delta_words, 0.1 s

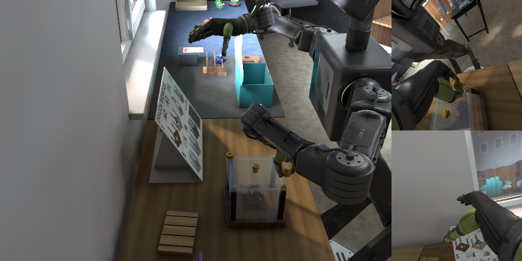R 28 477 1236, -50 47 -72, -86 -35 37, 96, tips 15 -12 123, 21 106 124, 4 106 125, -13 107 122, -28 104 102. L 245 742 921, 0 100 0, -93 1 -38, 11, tips 15 -28 124, 15 -63 125, 6 -45 63, -10 -43 56, -22 -42 50. Camera 1754, -1 54 84, 100 2 0

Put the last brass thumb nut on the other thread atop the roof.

R right 0 tipaway 0 L down 6 near 1 tipaway 0 close 11t501488497i502511497m500500500r500500500l501500500
